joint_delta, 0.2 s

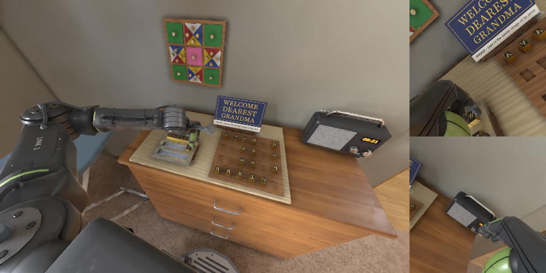R joints 116 67 -75 110 -92 96 -137, 436 -306 353, 0 0 -100, 100 0 0, 96, tips 15 -12 123, 21 106 124, 4 106 125, -13 107 122, -28 104 102. L joints 82 62 -90 123 47 -73 75, 467 239 78, 0 0 -100, -99 -12 0, 17, tips 15 -25 124, 15 -69 125, 6 -44 71, -10 -41 64, -21 -39 58. Torso joints 408. Base. Head 24 45. Camera 96 33 535, 65 28 -71, 40 -92 0

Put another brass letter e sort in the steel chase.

R503497501496502503498500 L523410486468503463546501t500500500i500501500m500500502r500500502l500500501 T497 B500500500
